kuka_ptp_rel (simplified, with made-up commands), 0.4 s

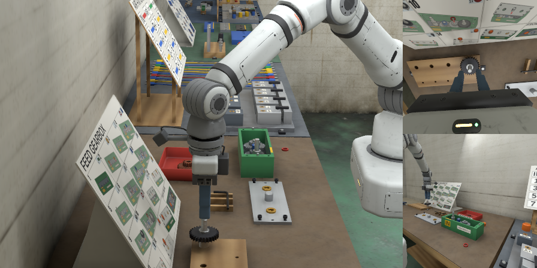R joints -45 46 75 0 59 41, 518 461 103, 0 0 -100, 8 -100 0, 28. Torso joints 525. Base. Camera 408 1660 672, 9 -94 -33, -99 -10 1

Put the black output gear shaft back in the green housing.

PTP_REL {A1 0.01, A2 0.10, A3 0.14, A4 0.00, A5 -0.25, A6 -0.01}
